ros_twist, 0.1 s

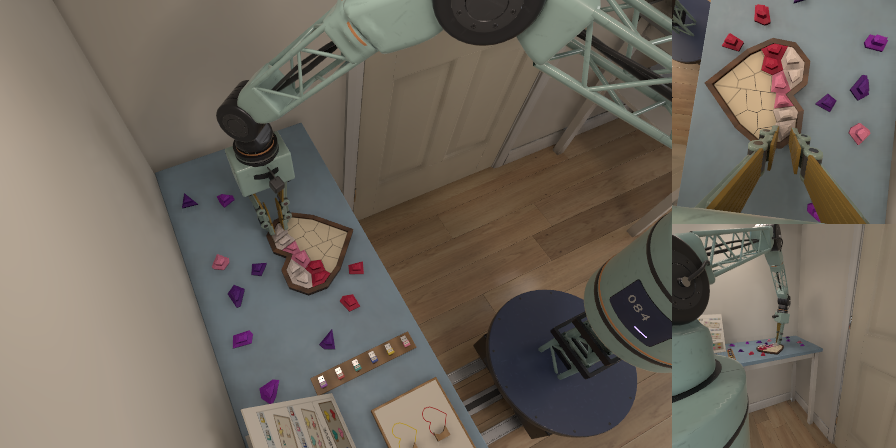R 754 -562 45, 0 14 -99, 100 0 0, 22. Base. Camera 860 -7 986, -22 -45 -87, -90 43 1

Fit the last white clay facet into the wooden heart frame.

twist: {linear: {x: 0.008, y: 0.002, z: -0.004}, angular: {x: 0.00, y: 0.00, z: 0.00}}
gripper: {position: 0.017}
cmd_vel: {linear: {x: 0.000, y: 0.000}, angular: {z: 0.00}}
